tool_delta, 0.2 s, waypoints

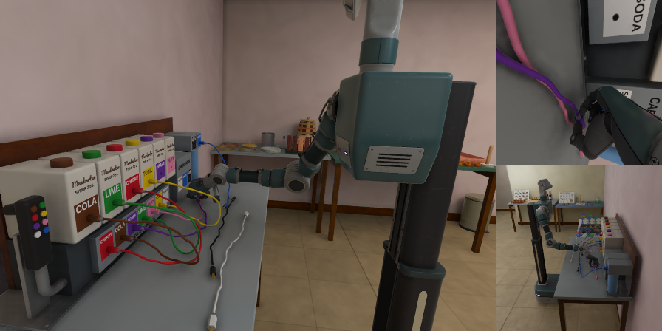R -221 456 1204, -6 71 70, -99 2 -11, 3, tips 17 33 107, 18 59 109, 6 44 63, -10 41 57, -22 41 52. Base. Camera 1290, 1 23 97, 100 -3 0

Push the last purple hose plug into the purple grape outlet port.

R481493471498497497497t503520488i504479486m500501500r500501499l500500500 B500500500
